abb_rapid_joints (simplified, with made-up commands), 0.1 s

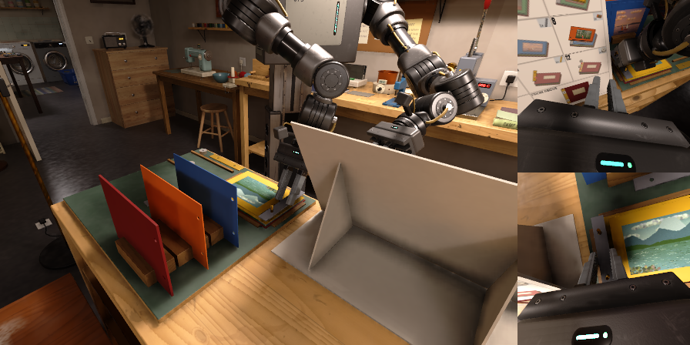R joints 88 6 -126 72 -71 -20 35, 638 -228 49, 34 -41 -84, -81 -59 -4, 23. L joints 56 5 -41 53 -60 -4 -162, 665 -67 135, 20 -86 -48, -98 -14 -15, 15. Torso joints 830. Base. Camera 1156 -391 413, -86 17 -48, 19 98 0
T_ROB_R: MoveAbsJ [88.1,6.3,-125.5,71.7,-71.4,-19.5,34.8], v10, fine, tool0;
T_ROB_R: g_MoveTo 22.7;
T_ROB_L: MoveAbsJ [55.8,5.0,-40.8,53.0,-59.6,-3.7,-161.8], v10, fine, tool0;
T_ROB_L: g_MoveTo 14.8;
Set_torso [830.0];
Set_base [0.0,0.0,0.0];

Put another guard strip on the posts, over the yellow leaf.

T_ROB_R: MoveAbsJ [87.6,6.2,-125.7,71.5,-71.2,-19.9,34.9], v30, fine, tool0;
T_ROB_R: g_MoveTo 10.5;
T_ROB_L: MoveAbsJ [55.8,5.1,-40.7,53.1,-59.6,-3.7,-161.8], v10, fine, tool0;
Set_base [0.1,0.0,0.0];
